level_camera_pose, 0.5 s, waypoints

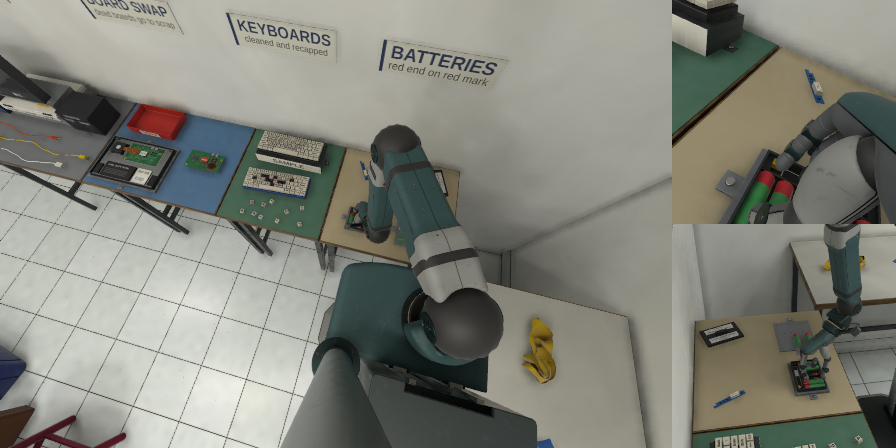R 74 987 431, -37 92 11, 25 -1 97, 21, tips 16 22 124, 15 73 125, 7 43 73. Camera 1039, 0 93 37, 100 0 0
R518747358463592511525499597021t500500500i500500500m500500500

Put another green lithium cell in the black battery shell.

R564746348498599514525487596025t500497500i500502500
